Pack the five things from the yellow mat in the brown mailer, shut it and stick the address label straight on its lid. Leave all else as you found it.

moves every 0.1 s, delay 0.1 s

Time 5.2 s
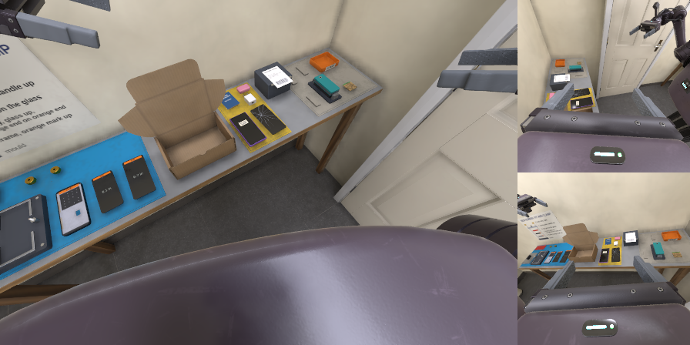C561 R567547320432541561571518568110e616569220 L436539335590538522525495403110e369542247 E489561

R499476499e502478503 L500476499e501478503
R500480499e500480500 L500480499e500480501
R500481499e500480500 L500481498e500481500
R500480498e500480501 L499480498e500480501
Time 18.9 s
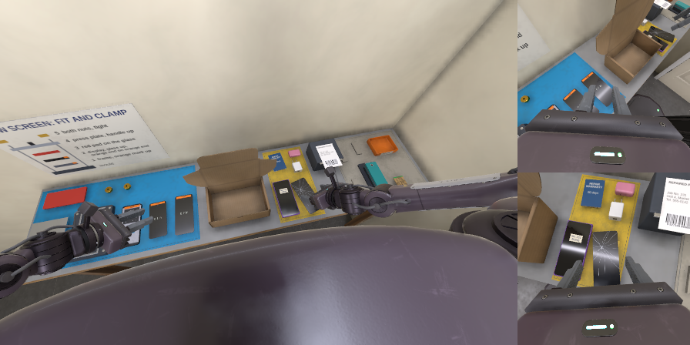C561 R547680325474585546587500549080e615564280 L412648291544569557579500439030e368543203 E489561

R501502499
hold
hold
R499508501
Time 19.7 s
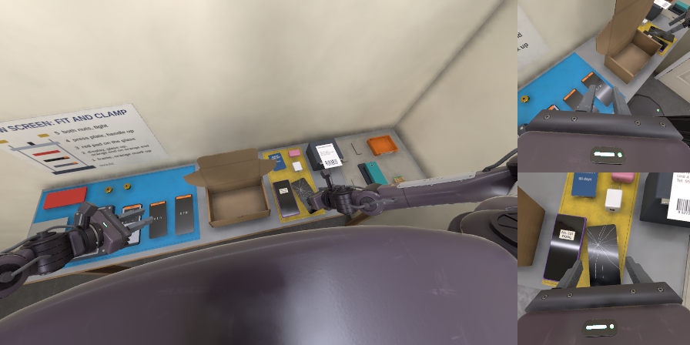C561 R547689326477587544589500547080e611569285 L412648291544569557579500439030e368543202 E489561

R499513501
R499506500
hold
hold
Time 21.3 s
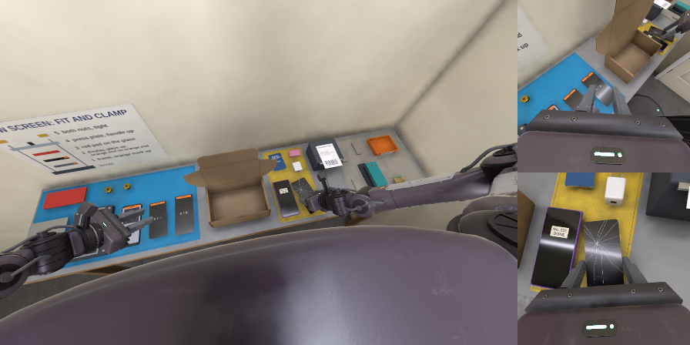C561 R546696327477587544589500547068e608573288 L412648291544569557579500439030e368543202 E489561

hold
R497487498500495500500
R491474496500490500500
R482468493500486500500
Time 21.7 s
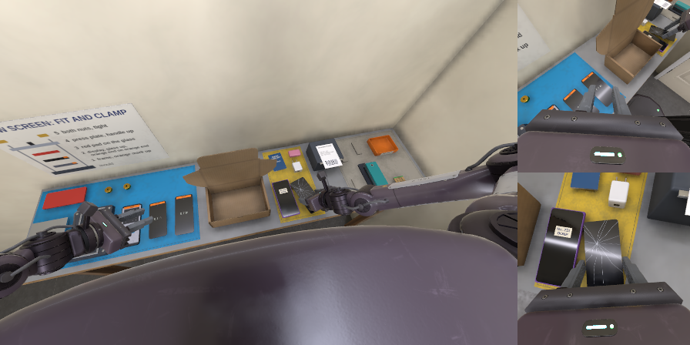C561 R545692327475587543586500551068e609572287 L412648291544569557579500439030e368543202 E489561

R474469489500483500500
R469473489500482500500
R467477490500482501500
R466481492500481501500
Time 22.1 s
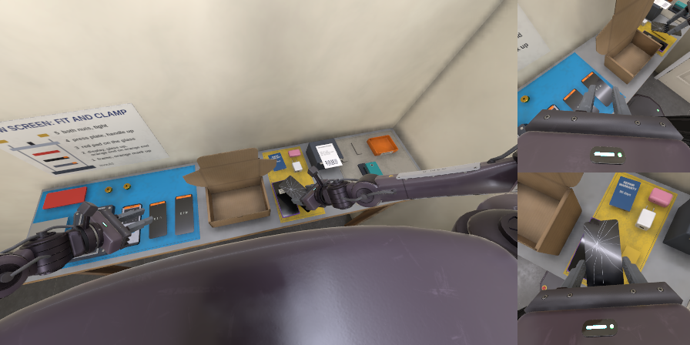C561 R533679323465587535570500571068e612566286 L412648291544569557579500439030e368543202 E489561

R466484493500481500500
R465487495500482500500e486499520
R464491497500482500500
R463494498500481500500
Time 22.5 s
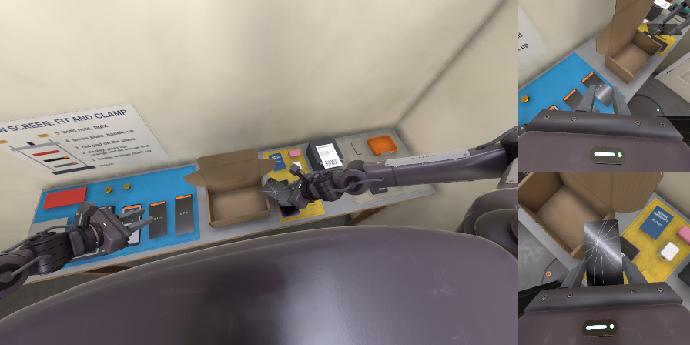C561 R517673320456587523547500588068e608565292 L412648291544569557579500439030e368543202 E489561

R463496498500481500500
R463498498500482500500
R464500499500482500500
R463502499500482500500
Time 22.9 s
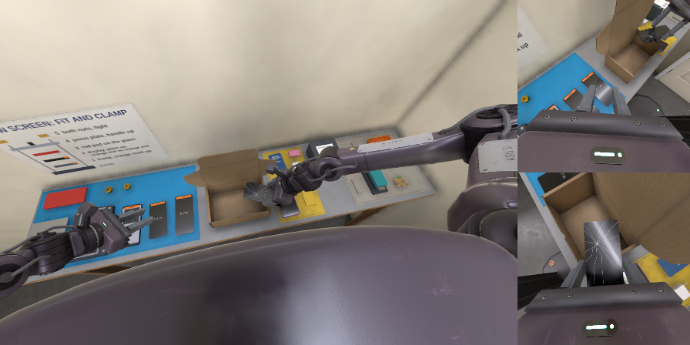C561 R501672319451587510519500598068e598567302 L412648291544569557579500439030e368543202 E489561

R461504498500482500500
R460505498500482500500
R460505499500483501500e456504520
R466504499500486501500
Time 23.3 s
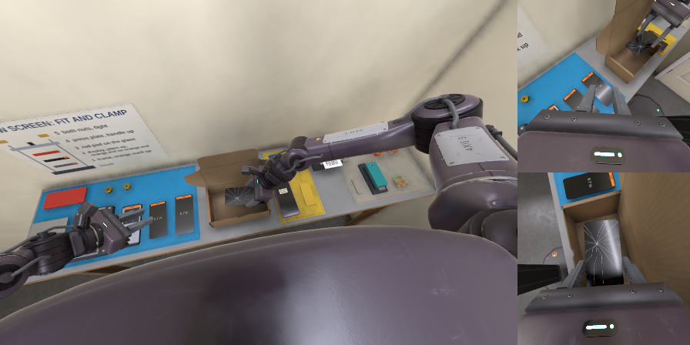C561 R483674319450587495491500600068e581571312 L412648291544569557579500439030e368543202 E489561

R474503499500490500500
R487501499501495500500
hold
hold
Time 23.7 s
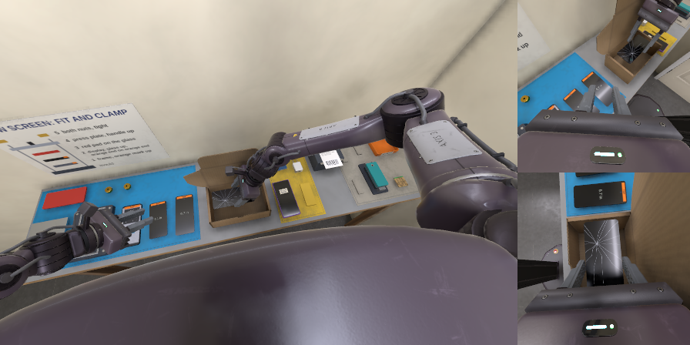C561 R473675318451587489478500598068e569571316 L413648291544569557579500439030e369543202 E489561

R502500499
R501502499
R501514499
R501527499
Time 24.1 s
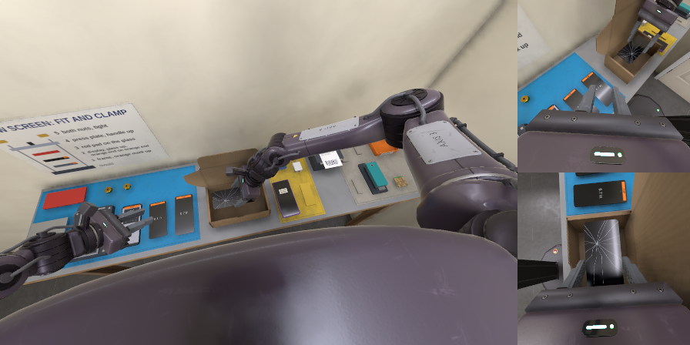C561 R473676319451587490479500598068e568572316 L412648291544569557579500439030e369543202 E489561

R501536499
R501538500
R502531499500500500500
R502520499
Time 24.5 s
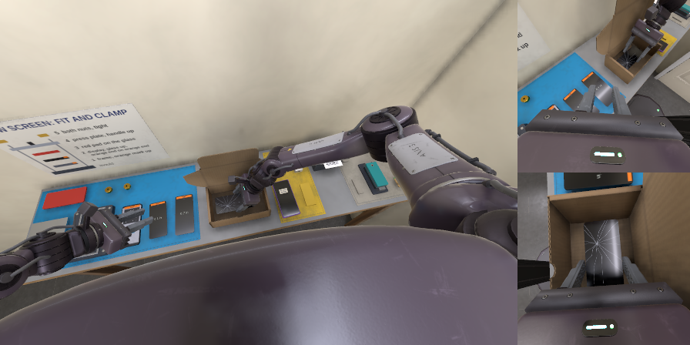C561 R473693318451587489479500598068e563580314 L413648291544569557579500439030e369543202 E489561

R501509499
R501502499
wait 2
R501499500500500500510
hold
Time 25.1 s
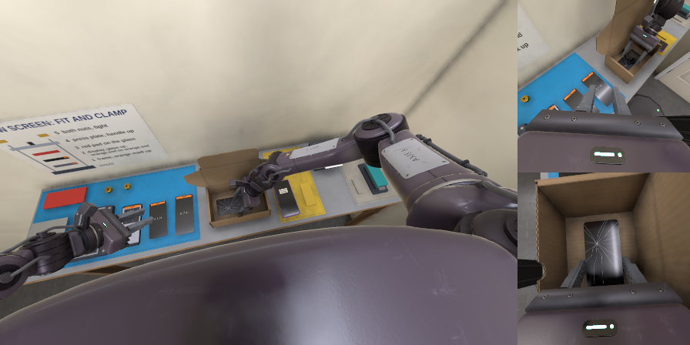C561 R473696318451587489479500598068e560583312 L412648291544569557579500439030e369543202 E489561

hold
hold
hold
hold
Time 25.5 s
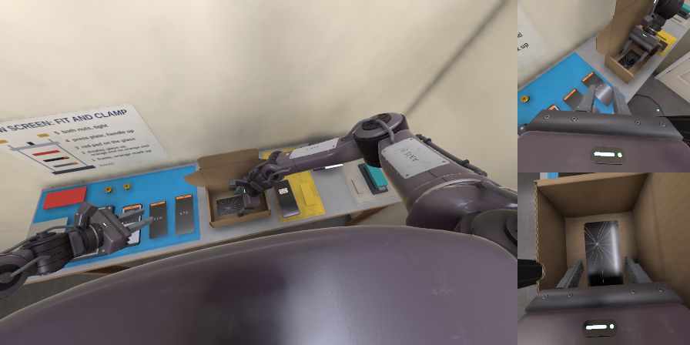C561 R473696318452587489479500598078e560583312 L412648291544569557579500439030e369543202 E489561

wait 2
R502490500501504501500
R503480500501510502500
R507474500501514503500
R511472499502516503500
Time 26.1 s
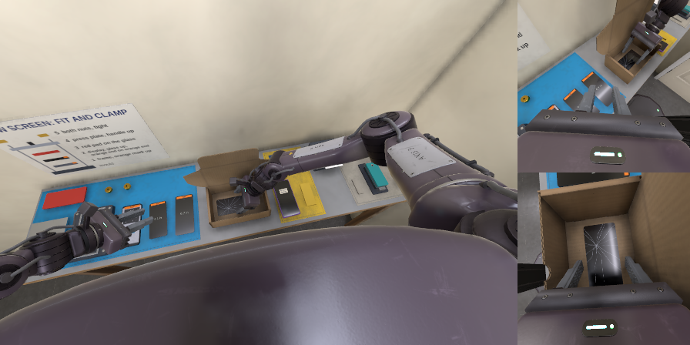C561 R474692319450586494486499599078e565582312 L413648291544569557579500439030e369543202 E489561

R513474499502518503500
R515477498502518503500
R517479498502518503500
R518481499502518503500
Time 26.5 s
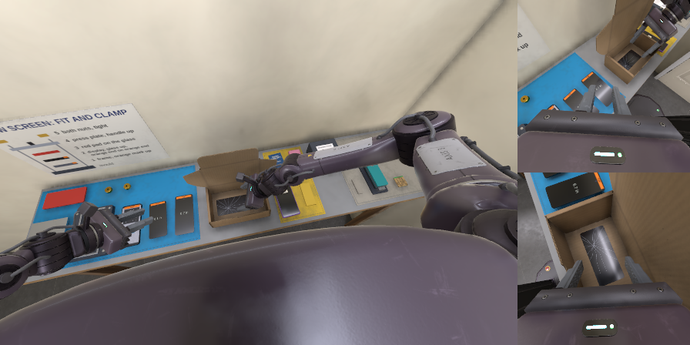C561 R479681319446584510513496599078e579579309 L412648291544569557579500439030e368543202 E489561

R520483499502518503500
R521485499502517503500
R522486500502517503500
R523488500502518503500
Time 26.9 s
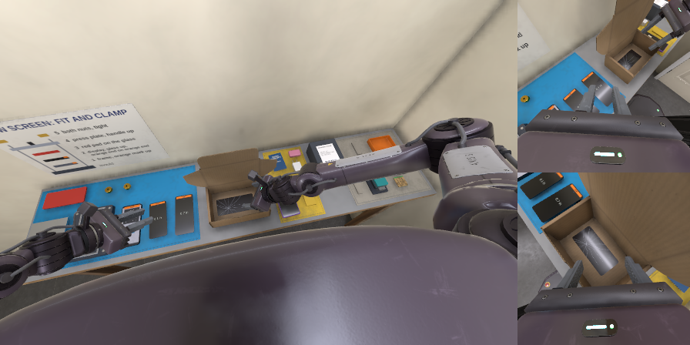C561 R487673319448581527539495592078e590577303 L412648291544569557579500439030e369543202 E489561

R525490501502518503500
R526492501502518503500
R526495502502518503500
R527499502502518503500
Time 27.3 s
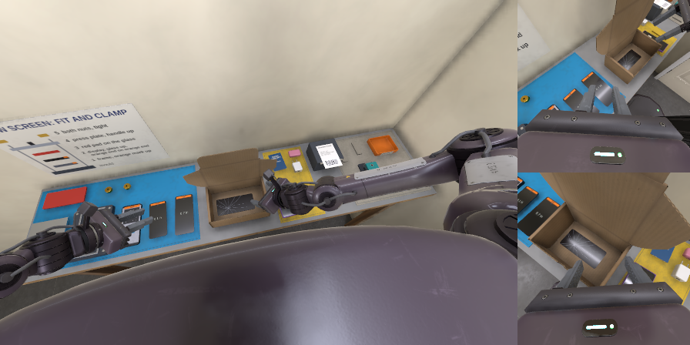C561 R498668320454578543564495577078e599576297 L412648291544569557579500439030e368543202 E489561

R527503503502518503500
R527506504502518503500e503504494
R527510505502518503500
R526514506503518503500
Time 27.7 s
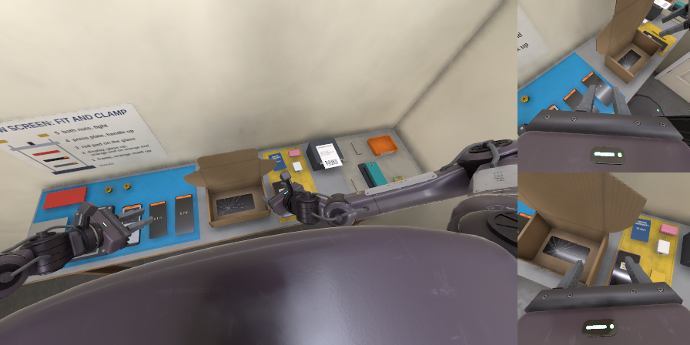C561 R510669321465575556583496556078e603578292 L412648291544569557579500439030e368543202 E489561

R524517505503517503500
R522519505502516502500
R517519504501514502500
R510516504501510502500
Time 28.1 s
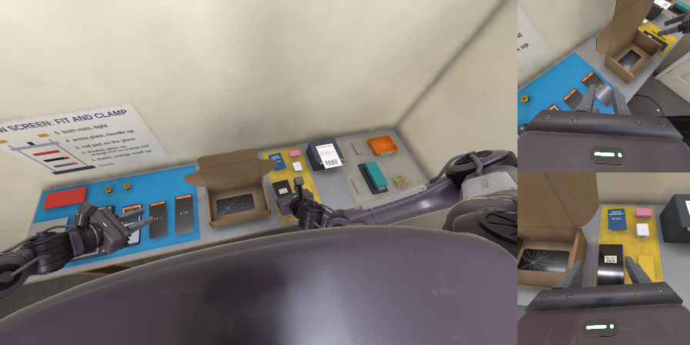C561 R520677324478572566595499532078e600584290 L412648291544569557579500439030e368543202 E489561

R505509502501505501500
hold
R501500499
hold
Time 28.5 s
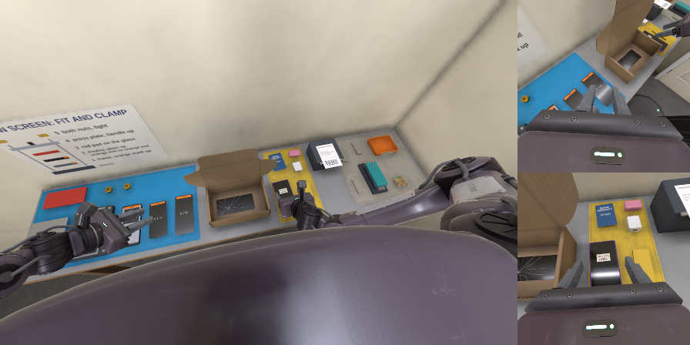C561 R523682325483571569597500523078e598587289 L412648291544569557579500439030e368543202 E489561

R500501500500500500515
R499508502500499500500
R498516504500498500500
R498522506500498500500
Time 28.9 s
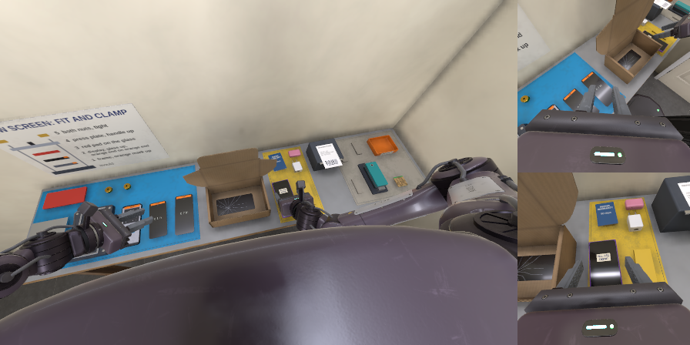C561 R522684326483571569597500524080e597588290 L412648291544569557579500439030e368543202 E489561

R498524506500498500500
R499519504
R500513503
hold
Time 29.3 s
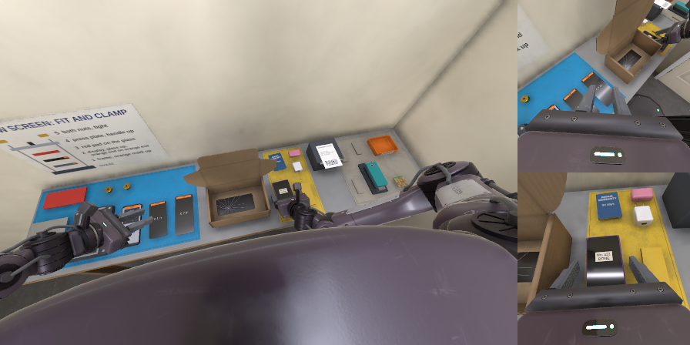C561 R521694329481571568596500527093e593592290 L412648291544569557579500439030e368543202 E489561

R501501500
hold
hold
R501500499500500500476
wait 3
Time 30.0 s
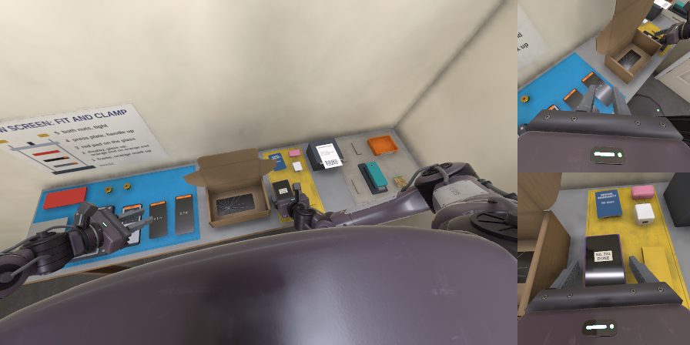C561 R521695329481571568596500526093e592593290 L412648291544569557579500439030e368543202 E489561

hold
R500499499
hold
hold
R501499499500500500494
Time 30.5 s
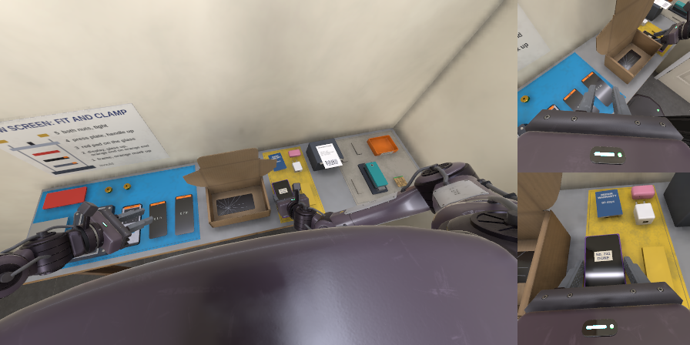C561 R521695329481571568596500526074e592593290 L412648291544569557579500439030e368543202 E489561

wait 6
R501488498500496500500
R501477497500491500500
R503471495500487500500
R503467492501484501500e524468500
